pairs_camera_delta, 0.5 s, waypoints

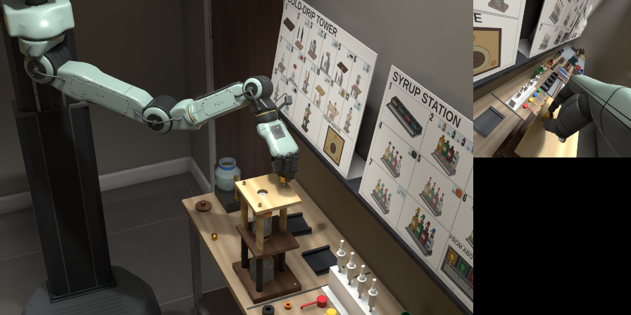R 138 50 2035, 1 84 54, 47 47 -75, 6, tips 19 38 148, 21 73 150, 8 54 76, -13 51 67. Base. Camera 1520, -1 -84 -54

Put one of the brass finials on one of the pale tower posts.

position x=+0 y=+13 z=+7 grip=-6 thumb thumb_x=+2 thumb_y=+10 thumb_z=-2 index index_x=+1 index_y=-8 index_z=-2 middle middle_x=+0 middle_y=-1 middle_z=+1 ring ring_x=+0 ring_y=+0 ring_z=+0 | base forward=+0 left=+0 turn_left=+0.0
